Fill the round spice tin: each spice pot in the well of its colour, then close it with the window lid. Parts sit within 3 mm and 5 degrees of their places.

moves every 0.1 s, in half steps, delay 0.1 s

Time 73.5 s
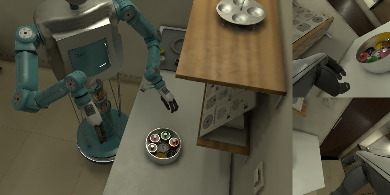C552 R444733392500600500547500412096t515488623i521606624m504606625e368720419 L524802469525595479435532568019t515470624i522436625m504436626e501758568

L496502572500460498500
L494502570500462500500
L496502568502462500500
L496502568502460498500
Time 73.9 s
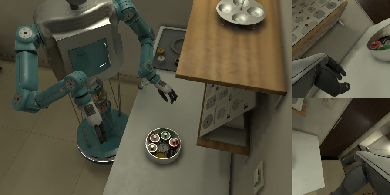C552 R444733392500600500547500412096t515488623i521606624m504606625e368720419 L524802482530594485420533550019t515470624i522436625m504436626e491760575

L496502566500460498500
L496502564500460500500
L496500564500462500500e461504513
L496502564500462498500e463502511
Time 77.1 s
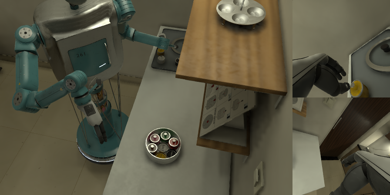C552 R444733392500600500547500412096t515488623i521606624m504606625e368720419 L517806608496594533510534406019t515470624i522436625m504436626e452759586

L499508506
hold
L500500500
hold
L500510500
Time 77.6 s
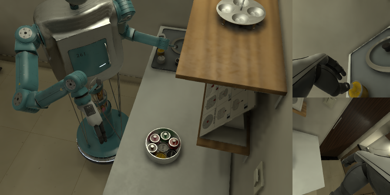C552 R444733392500600500547500412096t515488623i521606624m504606625e368720419 L517808609496594534511534407019t515470624i522436625m504436626e451758586

L500530498
L500542496
L502538498
L502526500
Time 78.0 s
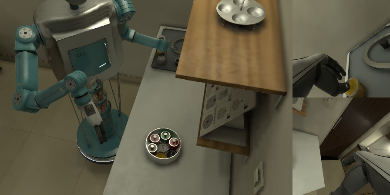C552 R444733392500600500547500412096t515488623i521606624m504606625e368720419 L517813609496594534511534407019t515470624i522436625m504436626e452760584

L500512500
L500502500500500500500
hold
L500500500
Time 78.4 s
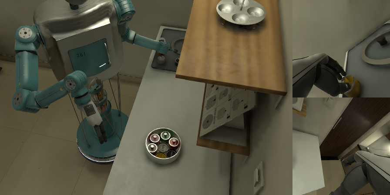C552 R444733392500600500547500412096t515488623i521606624m504606625e368720419 L517817609496594534511534407019t515470624i522436625m504436626e452760583

Lt500498500i499503500m500503500
Lt500496500i499505500m500506500
Li500505500
Lt500496500i500506500m500506500
Lt500496501i500506500
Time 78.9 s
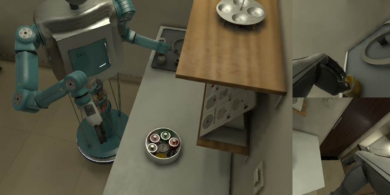C552 R444733392500600500547500412096t515488623i521606624m504606625e368720419 L517817609496594534511534407013t515468624i521439626m504440626e452760583

Lt500498499i500502499m500502499
Lt500493498i500504498m500502498
Lt501488495i499507496m501504497
L500498500
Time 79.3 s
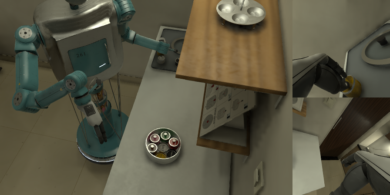C552 R444733392500600500547500412096t515488623i521606624m504606625e368720419 L517816609496594534511534407010t515467625i521442626m504442626e452760583

L500480500t501491497i499506498
L500458498m500504499e497490516
L499432490500506500500i500505499e490484525
L498416476500514500500e484480525
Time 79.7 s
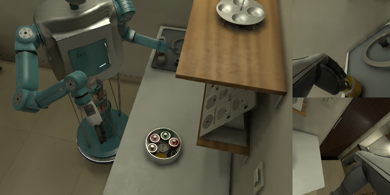C552 R444733392500600500547500412096t515488623i521606624m504606625e368720419 L517812609496594534511534407008t516466624i521443625m504443625e452759584

L495426443500520500500t500489497i500507498m500505498e485488513
L493448415502526500500t501488496i499508497e492498499
L491472397502530500500e491510483
L491488391500532500500t501487496e489518467
